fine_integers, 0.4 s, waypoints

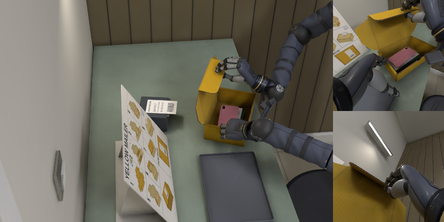R 594 65 1014, 98 -8 -19, 19 -1 98, 0, tips 15 37 123, 21 49 123, 2 51 124, -14 49 122, -27 53 108. L 483 237 881, -16 -48 -87, -94 33 -1, 96, tips 15 8 124, 21 -103 125, 4 -101 126, -13 -102 122, -28 -101 104. Base. Camera 480 1451 2017, 17 -74 -65, -98 -21 -1
59416,6468,101429,13850,12834,10548,0,1477,3688,12326,2076,4910,12311,171,5068,12414,-1382,4890,12205,-2722,5256,10843,48317,23703,88090,15485,-21990,4312,9564,1512,832,12392,2129,-10320,12476,421,-10143,12562,-1263,-10243,12205,-2778,-10089,10420,0,0,0

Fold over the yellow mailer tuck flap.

59712,6346,99841,13505,12476,10849,0,1977,7288,10426,1948,3508,11591,471,4068,12014,-1182,4290,12005,-2655,5189,10796,48369,23753,87761,15464,-21905,4113,9347,1518,805,12384,1830,-9722,12674,370,-10226,12494,-1262,-10260,12202,-2747,-10074,10439,-34,0,-2
